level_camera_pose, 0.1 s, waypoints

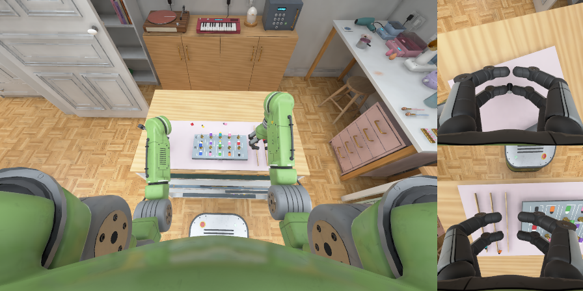R 198 638 350, 0 100 -8, -100 0 2, 23, tips 18 -20 130, 18 20 130, -18 19 131, -18 -19 131. L -317 702 427, -36 88 33, 37 -19 91, 3, tips 19 11 130, 18 -8 129, -18 -12 131, -18 11 131. Base. Camera 788, 0 87 48, 100 0 0
R550659337500600492400500502023t500500500i500500500m500500500r500500500 L421676357464588533537481591003t500500500i500500500m500500500r500500500 B500500500

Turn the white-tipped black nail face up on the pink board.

R549659338500600492400500501023t500501500i500499500 L420675358458582539567499574004t500501500m500503498r500496498 B500499500
